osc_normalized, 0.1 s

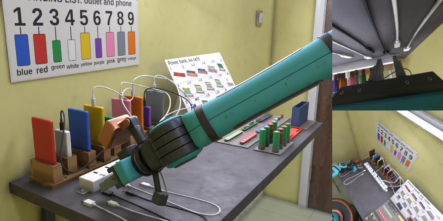R 580 329 33, 79 15 -60, -19 98 0, 30. Base. Camera -55 753 384, 71 -67 -23, -69 -73 -1

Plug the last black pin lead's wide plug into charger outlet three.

[0.002, 0.001, -0.036, 0.001, -0.009, 0.001, 0.46, 0.000, 0.000, 0.000]
